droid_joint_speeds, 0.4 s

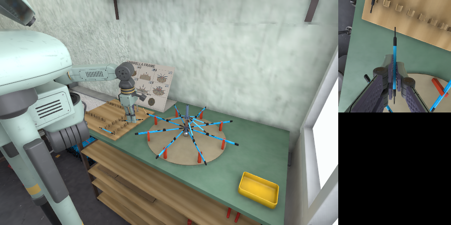R joints -76 101 73 136 71 93 9, 544 32 102, 1 -1 -100, 94 33 1, 3. Torso joints 598. Base. Camera 25 -530 562, 73 48 -50, 54 -84 -1

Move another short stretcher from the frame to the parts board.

[-0.53, 0.02, 0.16, 0.19, 0.30, 0.12, 0.96, 1.00, -0.001, 0.000, 0.000, 0.000]
